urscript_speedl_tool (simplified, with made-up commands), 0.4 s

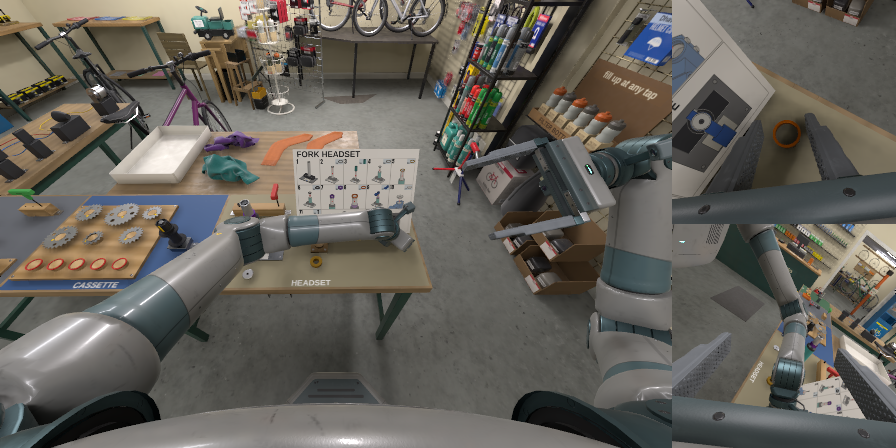R 271 285 299, -96 27 -9, -19 -40 89, 128. L 231 644 468, 47 79 39, 65 0 -76, 52. Base. Head 0 50. Camera 675, 0 77 64, 100 0 0

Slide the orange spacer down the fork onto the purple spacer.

right: speedl(in_tool([0.000, 0.000, 0.000, 0.00, 0.00, 0.00]), a=5)
right: rq_move(0)
left: speedl(in_tool([-0.017, 0.001, 0.026, 0.00, 0.00, 0.00]), a=5)
left: rq_move(152)
set_base([0.000, 0.000, 0.000])
set_head([0.00, 0.00])
